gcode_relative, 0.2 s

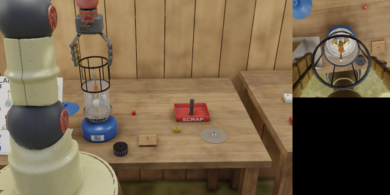R 596 -17 320, 1 0 -100, -4 -100 0, 112. Base. Camera -600 -268 825, 88 4 -48, 4 -100 -1

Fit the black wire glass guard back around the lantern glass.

G91 G1 X-0.2 Y0.1 Z-4.4 A0.0 B0.0 C0.0 S104.0
